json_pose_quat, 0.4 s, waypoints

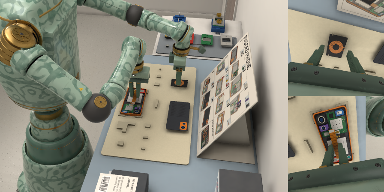R 398 -34 43, 1 0 -100, -100 0 -1, 13. L 560 108 41, -1 0 -100, 0 -100 0, 62. Base. Camera 612 -1141 924, -12 77 -62, 99 16 0
{"right": {"position": [0.398, -0.034, 0.043], "rotation": [0.002, -0.708, 0.706, -0.002], "gripper": 0.013}, "left": {"position": [0.560, 0.108, 0.041], "rotation": [0.001, 1.000, 0.000, -0.003], "gripper": 0.062}, "base": [0.000, 0.000, 0.000]}

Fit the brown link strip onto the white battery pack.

{"right": {"position": [0.390, -0.024, 0.038], "rotation": [0.003, -0.708, 0.706, 0.001], "gripper": 0.010}, "left": {"position": [0.559, 0.107, 0.040], "rotation": [0.001, 1.000, 0.001, 0.001]}}
